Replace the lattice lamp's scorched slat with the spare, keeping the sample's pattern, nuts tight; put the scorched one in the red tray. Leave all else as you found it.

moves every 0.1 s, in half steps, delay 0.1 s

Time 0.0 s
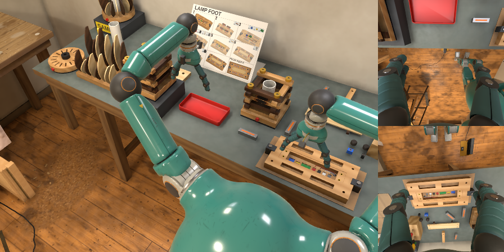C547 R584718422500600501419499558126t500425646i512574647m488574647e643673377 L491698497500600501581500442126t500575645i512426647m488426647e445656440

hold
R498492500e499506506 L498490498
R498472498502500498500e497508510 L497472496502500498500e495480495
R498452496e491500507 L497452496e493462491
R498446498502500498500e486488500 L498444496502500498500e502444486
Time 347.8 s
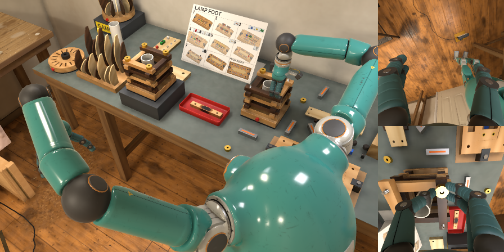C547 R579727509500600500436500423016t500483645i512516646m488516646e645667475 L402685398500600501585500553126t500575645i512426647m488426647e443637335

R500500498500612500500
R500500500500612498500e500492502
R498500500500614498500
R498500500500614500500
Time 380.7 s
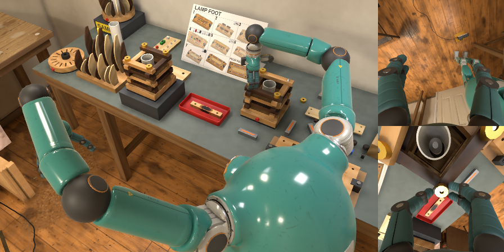C547 R553727526501600500520500402029t500476645i512523646m488523647e618677491 L402685398500600501585500553126t500575645i512426647m488426647e443637336

R500500500500428502500t500511501i500488500m500488500
R500500500500466500500t500511500
R500498500500492500500t500504498i500497499m500496498
R500500500500510500500t500509495i500494497m500492496
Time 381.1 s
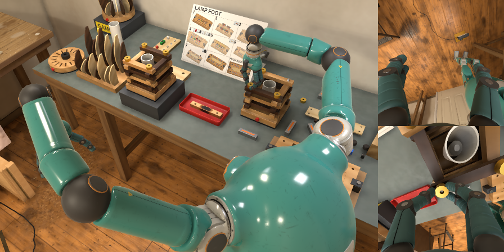C547 R553727526500600500560500420018t500482647i512517648m488517648e619677491 L402685398500600501585500553126t500575645i512426647m488426647e443638335

R500502502500550500500t500517491i500488494m500487493
R500500502502590500500t500518492
R502498500502608500500t500511496i500492497m500492497
R502498500500612500500t500510496e500490498
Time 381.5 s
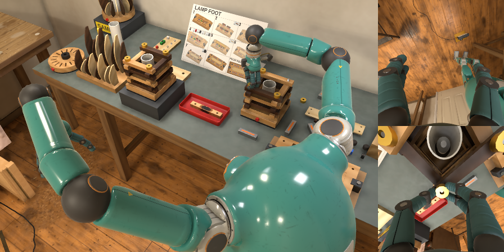C547 R553727526500600500519500402016t500483645i512516646m488516646e619677491 L402685398500600501585500553126t500575645i512426647m488426647e443638335

R502498500500614500500
R500498500500614500500
R500498498500614498500
R500498498500614498500
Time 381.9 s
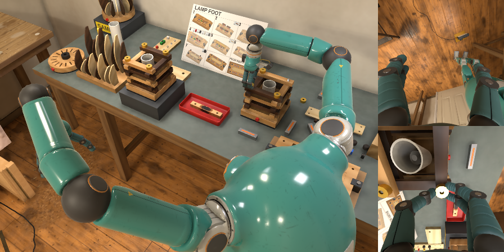C547 R554727526500600500439500421016t500483645i512516646m488516646e619676490 L402685398500600501585500553126t500575645i512426647m488426647e443637335

R500498498502614500500e502490498
R500498498502614500500
R500498498500614500500
R500498498500612500500e500492498
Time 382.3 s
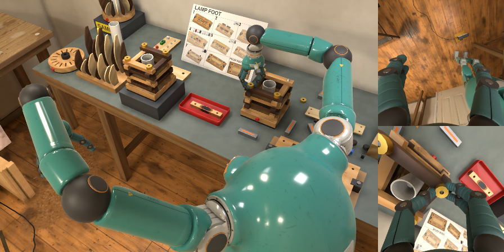C547 R554727526500600500400500494017t500483645i512516646m488516646e619675490 L402685398500600501585500553126t500575645i512426647m488426647e443638336

R498498498500614500500
R498498500502614498500
R498498500500614498500
R498498500500614500500t500512495i500492497e496490500
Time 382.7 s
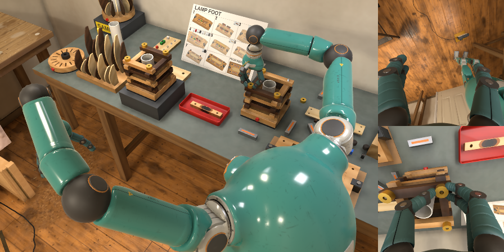C547 R554727525500600500429500570017t500482645i512516646m488516646e619674490 L402685398500600501585500553126t500575645i512426647m488426647e443637335

R498498500502614500500t500511495
R498498500502614500500t500512495
R498498500500614500500t500514494i500491496m500490496
R498498502500614500500t500511495i500493497m500492497e498490498
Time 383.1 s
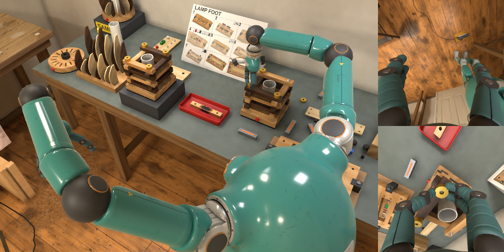C547 R554727525500600500506500600016t500482645i512516646m488516646e619673490 L402685398500600501585500553126t500575645i512426647m488426647e443637335

R498498502502614498500
R498498502502614498500t500512495i500492497
R498498502500614500500t500514494i500491496m500491496
R500498502500614500500t500516493i500489496m500489496e498490498
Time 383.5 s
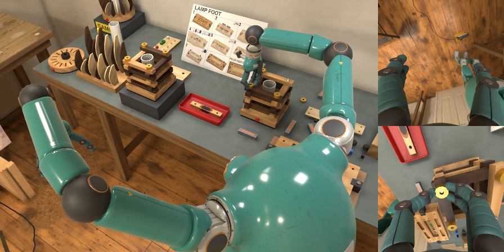C547 R553727525500600500579500562016t500482645i512516646m488516646e619671490 L402685398500600501585500553126t500575645i512426647m488426647e443637335

R500498502502614500500m500488496
R500498502502606500500t500512495i500491497m500491497
R500498502500568500500t500504499i500497499m500497499
R500498502500528500500t500499500i500501500m500501500
